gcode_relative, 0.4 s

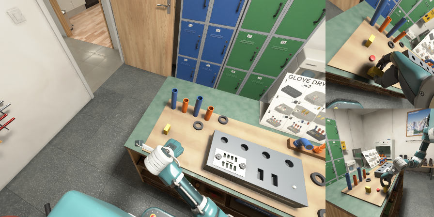R 371 104 58, 0 0 -100, 99 -16 0, 27, tips 15 26 124, 24 67 125, 6 67 125, -10 40 66, -21 39 59. Base. Camera 121 28 732, 57 25 -79, 40 -92 0

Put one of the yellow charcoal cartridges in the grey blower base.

G91 G1 X-0.6 Y0.0 Z-1.5 A0.0 B0.0 C0.0 S15.9
M100 (thumb) -0.2 2.8 0.5
M100 (index) 0.0 -5.7 0.0
M100 (middle) 0.0 -6.0 0.1
